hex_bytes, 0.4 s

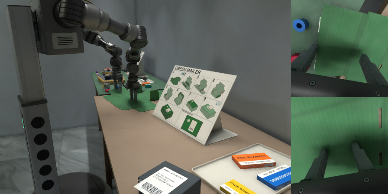R -90 405 1456, 0 100 0, 47 0 -88, 50. L -224 386 1692, 2 100 -4, 48 -5 -88, 86. Base. Camera 1200, -1 26 97, 100 2 0

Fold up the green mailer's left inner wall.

8008008008008008008B67FD8BA6AE6C37F8812393800800800
